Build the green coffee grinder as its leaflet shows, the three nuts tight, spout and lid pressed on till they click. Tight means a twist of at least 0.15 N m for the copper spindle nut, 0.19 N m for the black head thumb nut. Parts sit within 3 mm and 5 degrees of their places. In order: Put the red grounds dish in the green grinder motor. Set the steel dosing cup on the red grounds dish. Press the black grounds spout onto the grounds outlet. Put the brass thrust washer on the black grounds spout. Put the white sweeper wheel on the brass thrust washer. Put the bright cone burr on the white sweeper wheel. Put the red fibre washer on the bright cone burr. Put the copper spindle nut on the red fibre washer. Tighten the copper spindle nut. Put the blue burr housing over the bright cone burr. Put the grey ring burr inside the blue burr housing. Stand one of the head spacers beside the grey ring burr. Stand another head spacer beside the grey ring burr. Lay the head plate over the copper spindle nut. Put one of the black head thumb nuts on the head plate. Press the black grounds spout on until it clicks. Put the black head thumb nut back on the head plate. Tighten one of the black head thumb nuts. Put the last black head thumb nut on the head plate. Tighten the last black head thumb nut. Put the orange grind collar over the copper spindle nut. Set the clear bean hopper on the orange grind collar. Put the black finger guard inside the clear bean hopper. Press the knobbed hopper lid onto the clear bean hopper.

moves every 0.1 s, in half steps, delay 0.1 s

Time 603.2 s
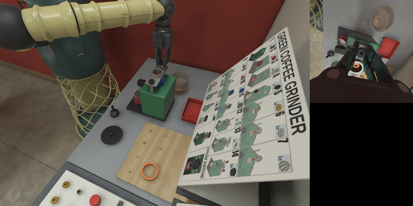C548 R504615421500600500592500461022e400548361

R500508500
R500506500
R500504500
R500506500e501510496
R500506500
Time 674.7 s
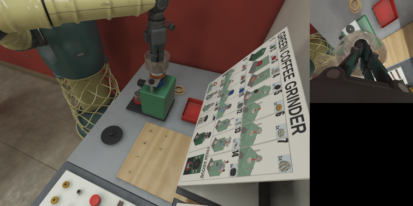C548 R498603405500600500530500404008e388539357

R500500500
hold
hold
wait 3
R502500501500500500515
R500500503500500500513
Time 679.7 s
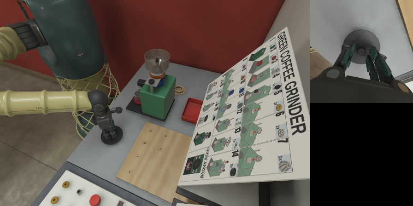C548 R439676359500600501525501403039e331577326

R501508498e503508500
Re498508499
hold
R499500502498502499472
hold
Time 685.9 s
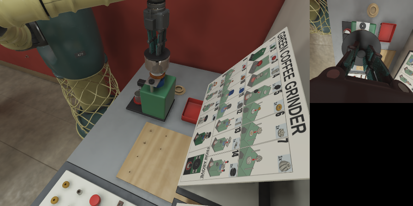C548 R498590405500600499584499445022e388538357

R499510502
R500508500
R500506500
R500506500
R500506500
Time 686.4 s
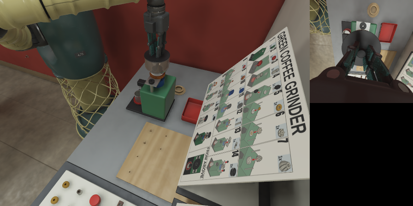C548 R498592406500600500584499445022e388538357

R502508501
R502510501
R500512500
R500514500
R500514500
hold
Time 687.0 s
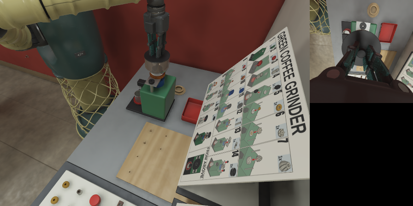C548 R498592406500600500584499445022e388538357

hold
R500512500
R500508500
R500504500
R500500500
R500498500e501506498
R500496500500500500500
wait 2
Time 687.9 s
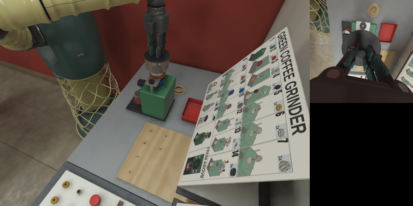C548 R498592405500600500584500445022e388539357

hold
hold
R499500502
R499502502
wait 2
R500500500500500500515
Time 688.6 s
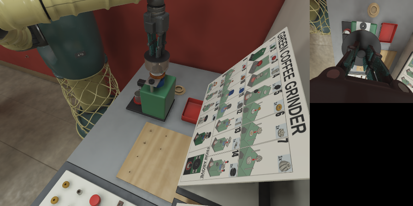C548 R498592406500600500584500445022e388539357

R500500500500500500513
hold
hold
hold
hold
R500486500
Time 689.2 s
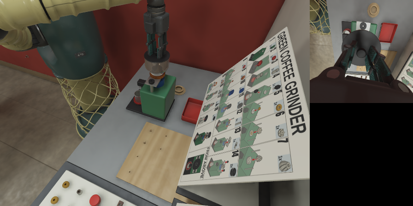C548 R498592405500600500584500445035e388539357

R499472502
R495464503
R488464503e490486502
R468460502e475484493
R445456505e456476488
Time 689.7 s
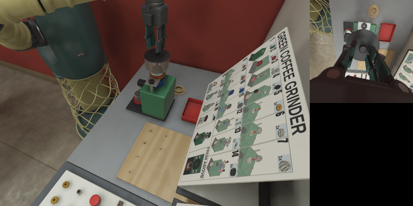C548 R494583406500600500584500445035e384535357

R424456508e440474482
R412464511e431478478
R408480509e429484474
R411494508e432490473
R425500507e442496479
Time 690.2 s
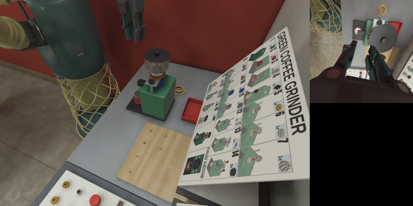C548 R471576408501600499584499445035e366529351

R441500507e456498485
R459500506e469498491
R473500504e481498495
R488500503e493502497
hold
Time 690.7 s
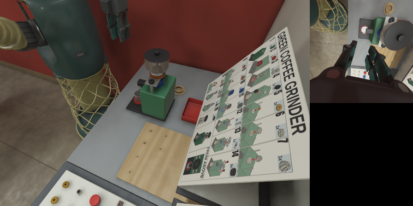C548 R461576410501600500584499445035e358529349

hold
hold
R500500500
hold
hold
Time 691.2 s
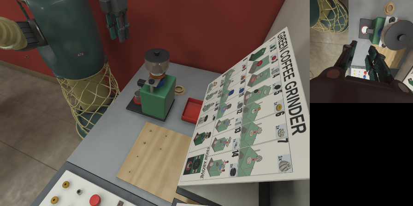C548 R461576409500600500584500445035e358529349

R500500500
hold
hold
hold
hold
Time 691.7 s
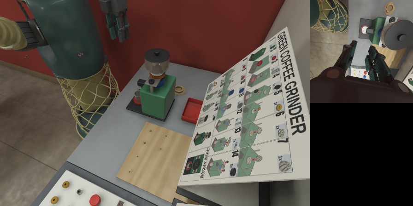C548 R461576409500600500584500445035e358529349

done
